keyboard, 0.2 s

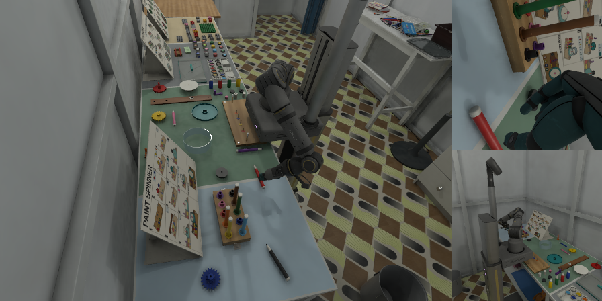R 200 789 573, -14 86 48, -97 -1 -26, 16, tips 12 19 104, 13 60 105, 5 36 62. Base. Camera 858, 4 74 67, 100 -5 0

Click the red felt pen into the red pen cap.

> f1 w1
